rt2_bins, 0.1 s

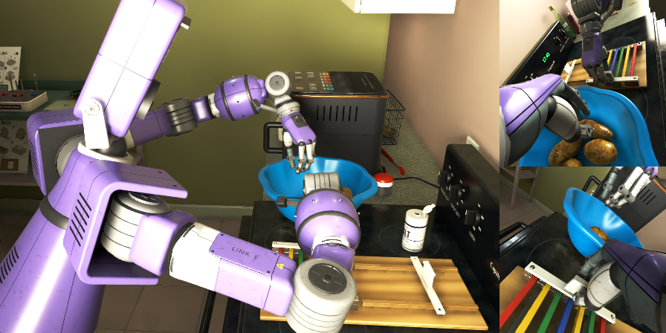R 507 -114 69, 5 3 -100, 63 77 6, 16, tips 15 31 124, 24 62 125, 6 62 125, -10 40 66. L 588 56 171, 0 0 -100, -3 100 0, 16, tips 15 -32 125, 23 -63 126, 6 -62 126, -10 -40 66. Base. Camera -136 -852 693, 49 77 -41, 84 -54 0

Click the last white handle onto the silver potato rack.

0 128 128 132 128 128 128 212 128 128 128 128 128 128 128 128 128 128 128 128 128 128 128 128 128 128 213 128 128 128 128 128 128 128 128 128 128 128 128 128 128 128
